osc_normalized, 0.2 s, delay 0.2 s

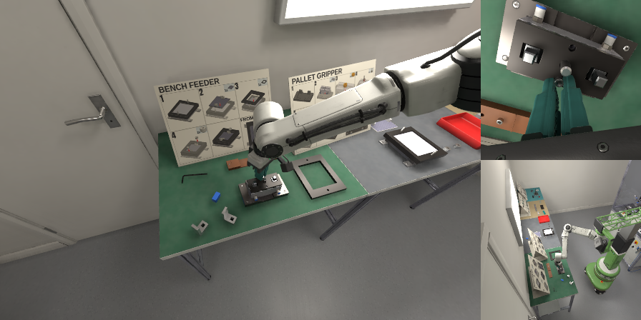R 815 -27 71, 0 0 -100, -44 90 0, 9. Base. Head -22 50. Camera 514 167 573, 59 -23 -77, -37 -93 0

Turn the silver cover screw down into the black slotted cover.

[-0.008, -0.024, -0.001, 0.001, 0.002, -0.715, 0.99, 0.000, 0.000, 0.000, 0.000, 0.000]
